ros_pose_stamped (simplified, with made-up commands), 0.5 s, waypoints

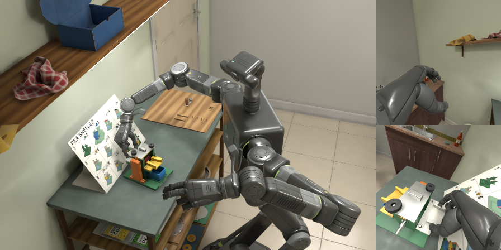R 477 -277 115, -25 18 -95, 63 78 -2, 31, tips 16 16 125, 15 79 125, 6 45 62, -10 43 55, -22 42 51. L 334 420 508, 61 -45 -66, -80 -35 -50, 61, tips 15 -8 124, 24 -85 125, 6 -85 125, -10 -40 66, -21 -39 59. Base. Camera 406 1268 1382, -11 -80 -59, -99 16 -3
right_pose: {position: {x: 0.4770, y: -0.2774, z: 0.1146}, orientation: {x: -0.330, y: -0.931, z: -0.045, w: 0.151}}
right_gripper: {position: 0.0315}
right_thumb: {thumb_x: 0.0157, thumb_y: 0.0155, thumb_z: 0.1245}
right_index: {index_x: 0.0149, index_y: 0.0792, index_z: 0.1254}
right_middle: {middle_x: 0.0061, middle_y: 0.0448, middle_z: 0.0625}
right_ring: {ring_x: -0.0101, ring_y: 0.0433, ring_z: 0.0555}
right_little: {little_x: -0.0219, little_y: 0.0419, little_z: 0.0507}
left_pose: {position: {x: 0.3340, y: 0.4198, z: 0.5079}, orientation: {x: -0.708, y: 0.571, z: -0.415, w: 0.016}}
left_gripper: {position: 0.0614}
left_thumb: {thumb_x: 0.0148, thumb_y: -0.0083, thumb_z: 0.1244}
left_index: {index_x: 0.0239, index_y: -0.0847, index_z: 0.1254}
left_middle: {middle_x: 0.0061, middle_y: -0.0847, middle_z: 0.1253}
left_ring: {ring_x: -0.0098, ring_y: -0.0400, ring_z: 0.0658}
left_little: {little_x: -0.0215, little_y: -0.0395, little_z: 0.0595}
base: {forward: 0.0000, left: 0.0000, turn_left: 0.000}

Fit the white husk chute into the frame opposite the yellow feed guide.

right_pose: {position: {x: 0.4766, y: -0.2772, z: 0.1096}, orientation: {x: -0.331, y: -0.931, z: -0.040, w: 0.148}}
right_gripper: {position: 0.0361}
right_thumb: {thumb_x: 0.0154, thumb_y: 0.0120, thumb_z: 0.1248}
right_index: {index_x: 0.0148, index_y: 0.0824, index_z: 0.1255}
right_middle: {middle_x: 0.0061, middle_y: 0.0448, middle_z: 0.0624}
right_ring: {ring_x: -0.0102, ring_y: 0.0436, ring_z: 0.0552}
right_little: {little_x: -0.0213, little_y: 0.0411, little_z: 0.0509}
left_pose: {position: {x: 0.3337, y: 0.4198, z: 0.5080}, orientation: {x: -0.708, y: 0.572, z: -0.415, w: 0.016}}
left_gripper: {position: 0.0616}
left_thumb: {thumb_x: 0.0149, thumb_y: -0.0081, thumb_z: 0.1243}
left_index: {index_x: 0.0238, index_y: -0.0849, index_z: 0.1254}
left_middle: {middle_x: 0.0060, middle_y: -0.0849, middle_z: 0.1253}
left_ring: {ring_x: -0.0098, ring_y: -0.0400, ring_z: 0.0659}
left_little: {little_x: -0.0213, little_y: -0.0395, little_z: 0.0595}
